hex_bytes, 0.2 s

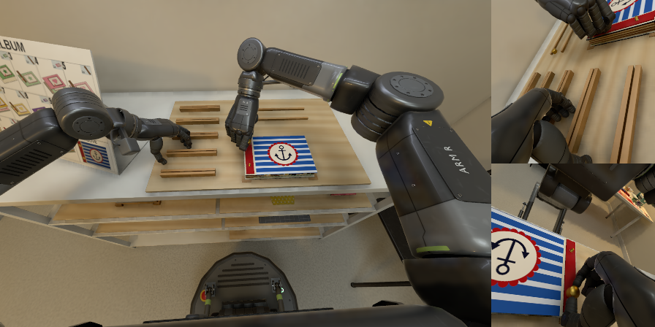R 7 378 335, 0 100 0, -31 0 -95, 6, tips 17 31 106, 18 62 107, 6 43 73, -10 40 65, -21 39 59. L -207 388 309, 0 100 1, -67 1 -74, 69, tips 15 -5 124, 21 -89 125, 5 -89 125, -13 -89 122, -27 -92 108. Base. Head -3 47. Camera 1271, 1 82 57, 100 -1 0

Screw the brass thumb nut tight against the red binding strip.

8007E87F980580BC96FFF80D8327E580D7D57E38008008008008007F38028007F28037FC7FF800800800489800800800800800800800800800800800800800800800800800800800800
